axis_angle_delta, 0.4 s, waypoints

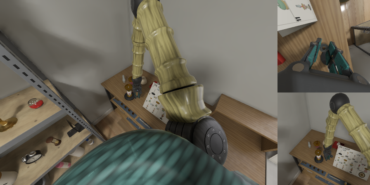R 588 -408 119, 1 0 -100, 49 87 0, 25. Base. Head -39 50. Camera 110 -49 877, 51 -40 -76, -62 -78 0

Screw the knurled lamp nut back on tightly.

position: 3.7 0.5 8.5; rotation: 0.30 0.89 0.34 0.2; gripper: 1.7
base: 0.0 0.0 0.0
head: 0.1 -0.1
